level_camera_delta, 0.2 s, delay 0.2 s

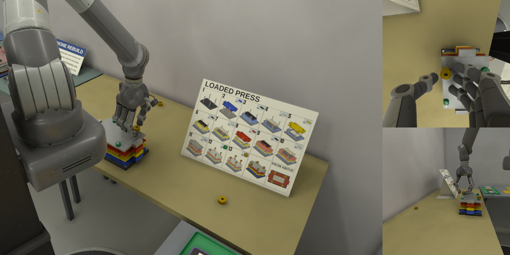R -166 678 940, -4 100 3, -58 0 -81, 34, tips 0 -31 175, 30 26 177, 0 27 178, -30 17 176. Base. Camera 794, 4 58 81, 100 -7 0

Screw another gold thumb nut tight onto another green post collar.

R500500500500499500498t500501500i500502500m500500500r500508502 B500500500
